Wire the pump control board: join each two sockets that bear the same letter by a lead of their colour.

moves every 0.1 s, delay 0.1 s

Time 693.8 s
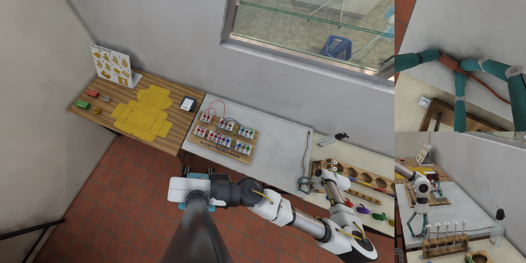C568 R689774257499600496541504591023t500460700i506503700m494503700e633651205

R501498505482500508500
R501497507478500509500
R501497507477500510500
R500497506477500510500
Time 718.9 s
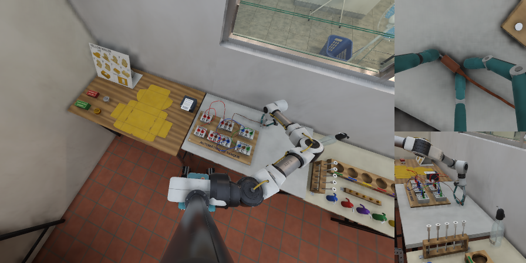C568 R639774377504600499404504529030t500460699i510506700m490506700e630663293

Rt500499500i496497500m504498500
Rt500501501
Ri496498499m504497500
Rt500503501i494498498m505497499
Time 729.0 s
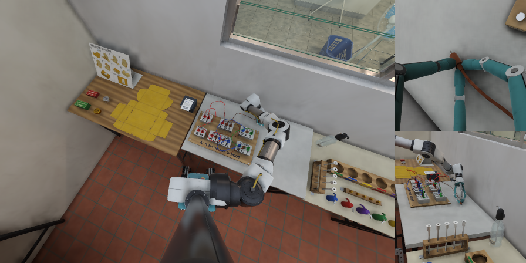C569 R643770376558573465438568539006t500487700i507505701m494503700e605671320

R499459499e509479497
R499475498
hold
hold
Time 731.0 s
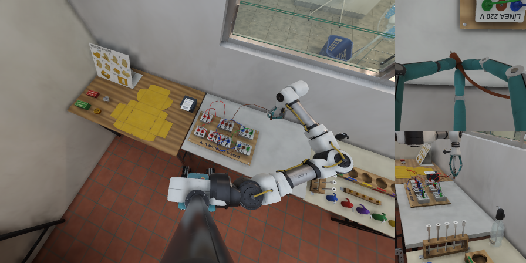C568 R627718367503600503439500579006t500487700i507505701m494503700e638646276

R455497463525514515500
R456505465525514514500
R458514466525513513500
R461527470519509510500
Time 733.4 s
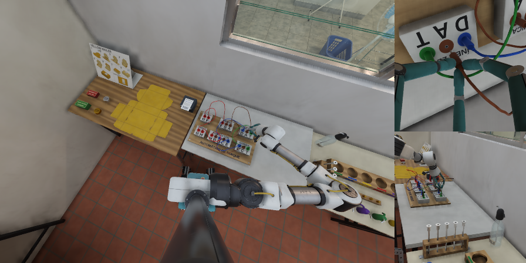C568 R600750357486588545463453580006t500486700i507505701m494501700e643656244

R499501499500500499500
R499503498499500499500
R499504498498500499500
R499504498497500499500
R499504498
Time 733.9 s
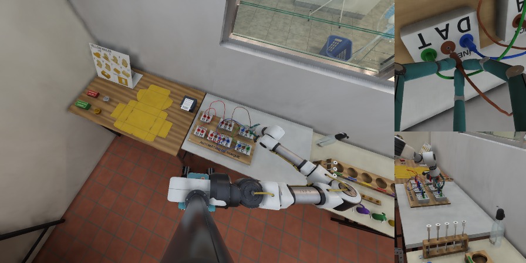C568 R600751357487589544463454581006t500487700i508505701m494502700e643656244

R499505499
R500504500
R500504501
R500503501
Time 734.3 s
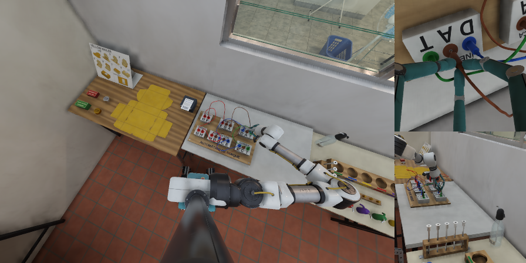C568 R600753357487589543463456582006t500487700i508505701m494502700e643656246

R499503501
R499502500
R498502499
hold
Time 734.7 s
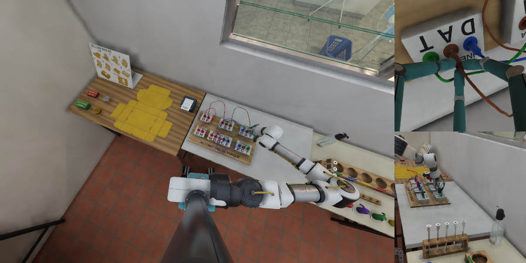C568 R600755357487589543463456582006t500487700i508505701m494502700e643656247

hold
R499500499
hold
hold
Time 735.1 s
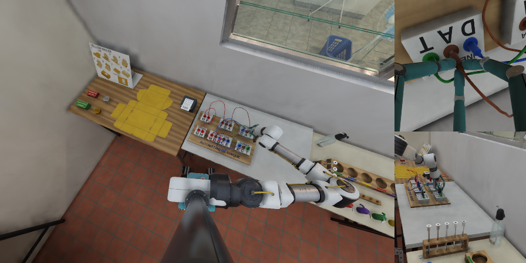C568 R600755357487589543463456581006t500487700i508505701m494502700e643656247

R498499500494500498500
R497498501488500496500
R497497503483501495500
R497497503481501494500
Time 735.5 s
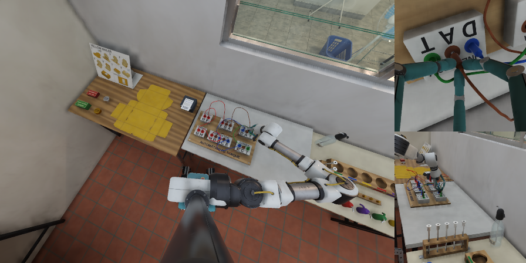C568 R600755357489593536462462584006t500487700i507505700m494502699e643656251

R497497503481501494500
R496497502482500495500
R496497502484500495500
R497497502485500495500
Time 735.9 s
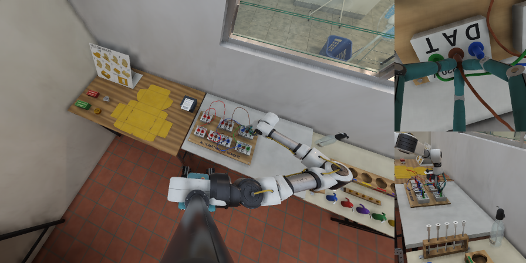C568 R600755357495598517461482590005t500488699i507505700m494501699e642655264

R497498502487500496500
R498499501488500497500
R498499500
hold
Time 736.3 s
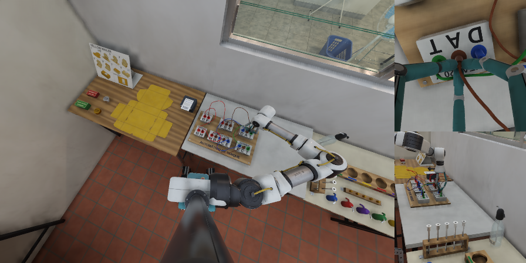C568 R600755357499600503460497592004t500489699i508504700m495500699e639653275

hold
hold
R499499499500500499500
hold
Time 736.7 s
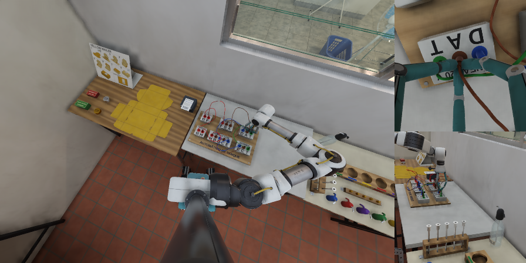C568 R600755356500600501460499592004t500489699i508504700m495500699e638653277

hold
hold
Rt500503501m500505501
Rm499507501
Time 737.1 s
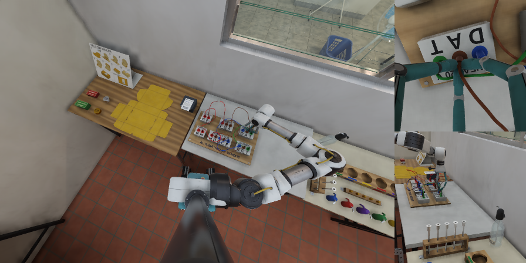C568 R600755356500600501460499592004t500489699i508504700m495500699e638653277

Rm498508502
Rt500505499
Rt500507498i496494498m500499500
Rt500508497m501497499
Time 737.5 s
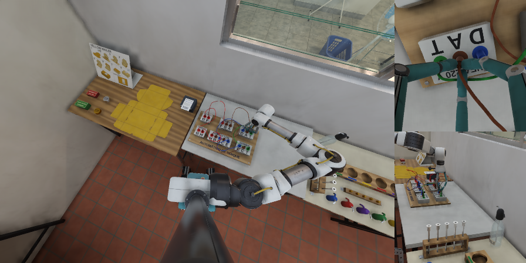C568 R600755356501600501460500592006t500489701i508504700m493507701e638653277

hold
hold
hold
hold
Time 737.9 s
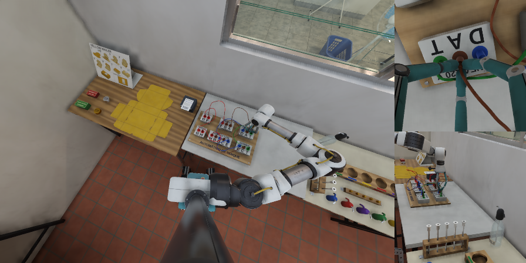C568 R600755356501600501460500592004t500491700i508505700m494505700e638653277

hold
R499502499
R500505499
R500507499
R500509498t500506499m500497500e499501503
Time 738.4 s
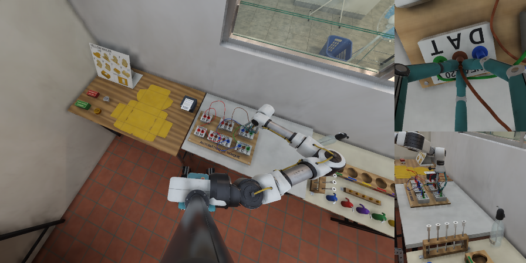C568 R600755357500600501460499592004t500491699i508505700m494505700e638653278

R499509498m500496500
R500511497m500495500
R500513497t500505499m500495500
R500515497m501495499
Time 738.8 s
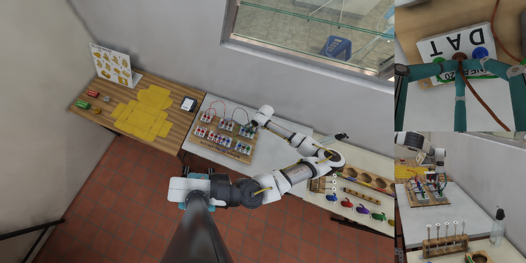C568 R600756357501600501460499592004t500491700i508505700m494503700e639653279

R500515496i498496499m502495499
R500512497
R499505497
R499500498
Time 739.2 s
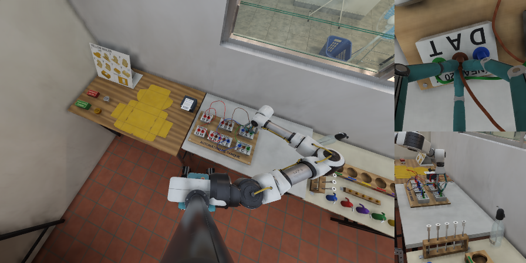C568 R601758358501600502460499592004t500491700i507506699m493502700e639653279

R499499498
R499499498
Rm502497499
hold
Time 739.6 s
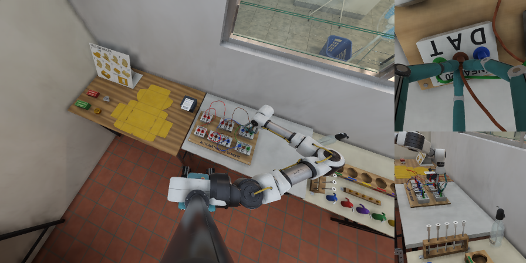C568 R600757357501600501460499592004t500492700i508506700m493501700e638653278

Ri497494499m502499500
Rt500504499
Rt500497499i503502499m497502499
Rm497501499
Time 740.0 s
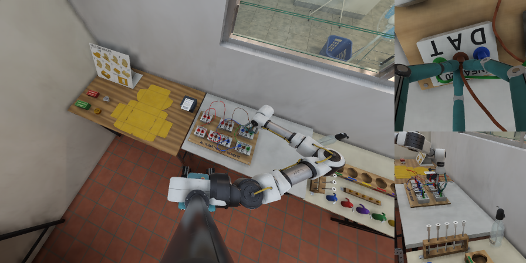C568 R600757357501600501460499592004t500492700i508506700m493501700e638653278

Rm497501499
R498499499t500497499i506502501m496501500
Rt500497500i503501501m496502500
Rt500495500i501500501m495503501
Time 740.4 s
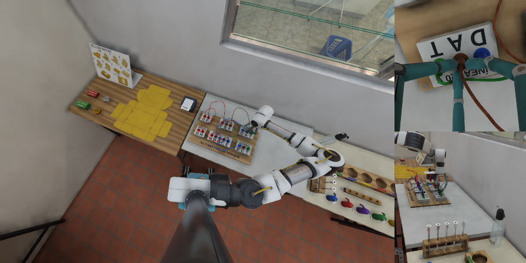C568 R600758356501600501460500592013t500488698i513509700m490502698e638653278

Rt500494501m496504501
Rt500495501m498504501
Rt500495501
Rt500495500i501499499m500502501
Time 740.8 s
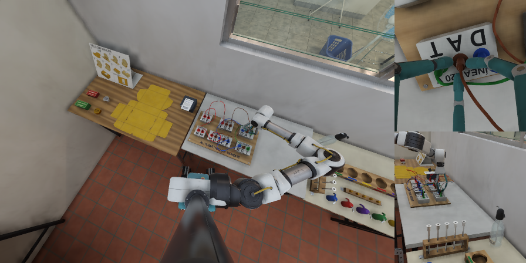C568 R600758356501600501460500592019t500481700i513508700m487505699e638653278

Rt500496500m500502501
Rt500495500
Rt500495500
Rt500495500
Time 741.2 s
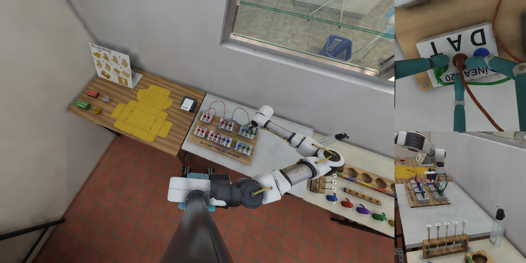C568 R600758356501600501460500592023t500475700i513507699m487506699e638653278

R499496499t500495500
R499486499t500494500
R499474499t500494500
R499458499t500494500
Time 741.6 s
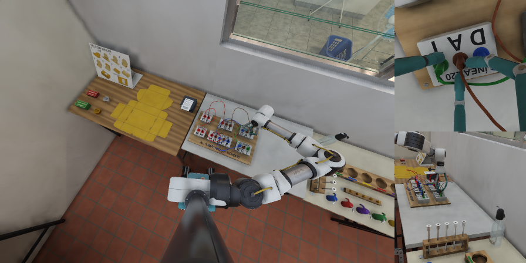C568 R600756356500600501460499592029t500467700i513507699m487507700e638653278

R498446499t500494500
R498436499t500495500
R499431499e501483492
R499429499499500500500e501481493
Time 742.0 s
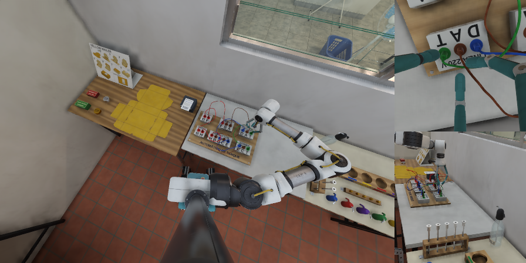C568 R600739356500600501461499592034t500460700i513507699m487507700e639650274

R499428499e500480495
R501429496
R506433491
R518447479
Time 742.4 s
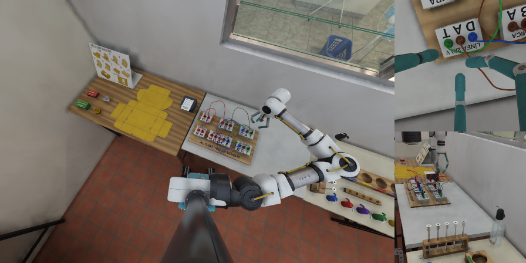C568 R600716356500600501461499592034t500460700i513507699m487507700e639643272

R531463466
R542480456
R546490451
R548496450
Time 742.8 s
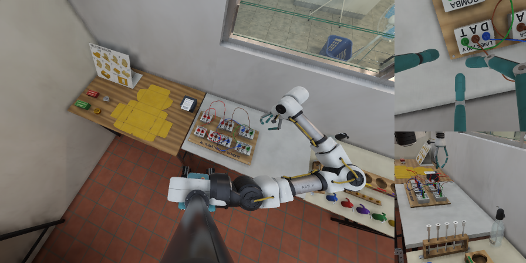C568 R611704346500600501460499592034t500460700i513507699m487507700e642644262

R547498450499500500500
R546498451
R544498453
R538498459
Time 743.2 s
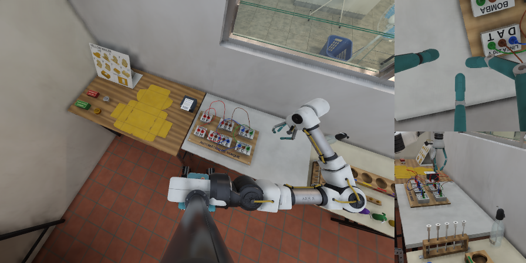C568 R627704330500600501460499592034t500460700i513507699m487507700e643652244

R530499467
R518499479e496514481
R508499489e498509492
R502498496e499505498
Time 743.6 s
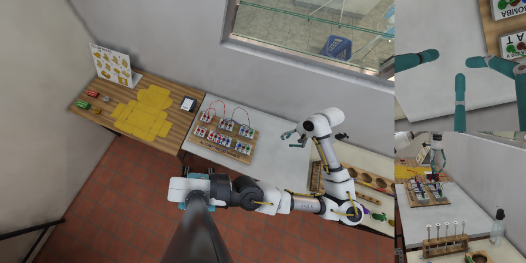C568 R636704320500600500461500592034t500460700i513507699m487507700e642658233

Re500500498
hold
hold
hold
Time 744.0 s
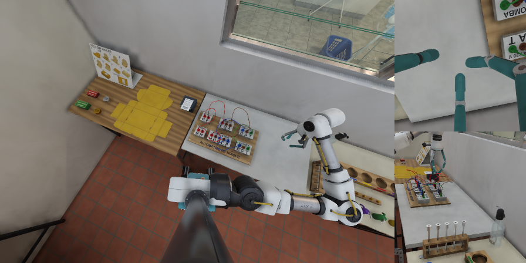C568 R637704320500600500460500592034t500460700i513507699m487507700e642658232

hold
Rt500507500i515509500m484509500
Rt500501500i520512500m479512500
Rt500494500i522513500m478513500
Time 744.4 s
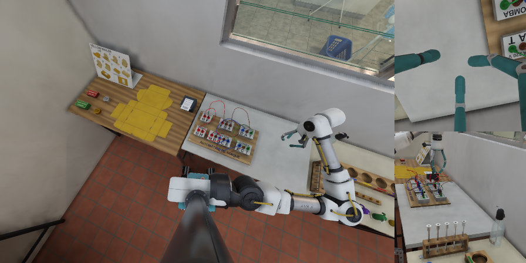C568 R637704320500600500461500592044t500464700i522512699m478512700e642658232

Rt500486500i517510500m483510500
Rt500484500i516509500m485509500
Rt500484500i515509500m485509500
Rt500484500i515509500m485509500
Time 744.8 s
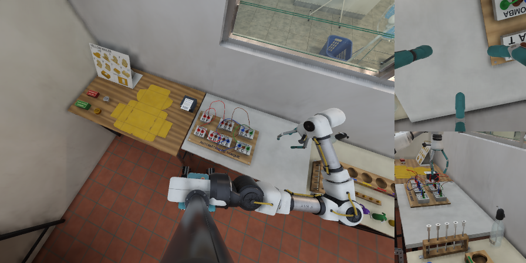C568 R637704320500600500461500592092t500447700i545526700m455526700e642658232

Rt500484500i515509500m485509500
Rt500483500i515508500m485509499
Rt500483500i515508500m485508499
Rt500485500i514508500m485508500
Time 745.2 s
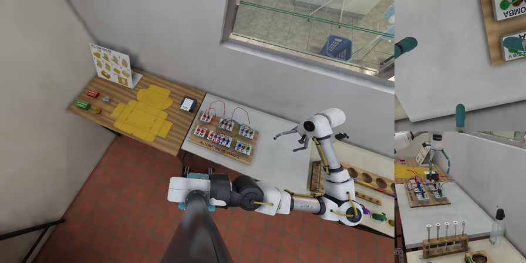C568 R637704320500600500461500592138t500424700i565538700m435538700e642658232

Rt500489500i513508500m487507500
Rt500488500i511506500m489506500
hold
hold
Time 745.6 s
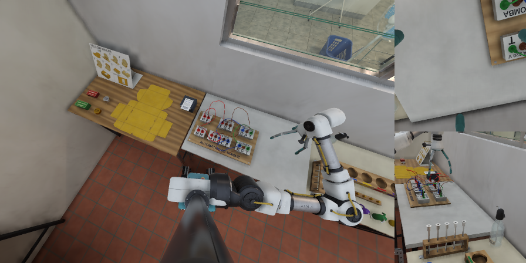C568 R637704320500600500461500592175t500406700i583548700m417547700e642658232

hold
hold
hold
hold
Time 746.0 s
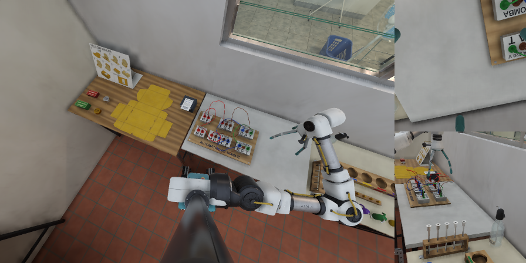C568 R637704320500600500461500592175t500404700i584548700m416548700e642658232

hold
hold
hold
hold
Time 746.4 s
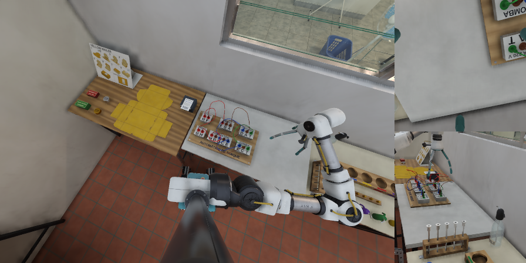C568 R637704320500600500461500592175t500404700i584548700m416548700e642658232

done
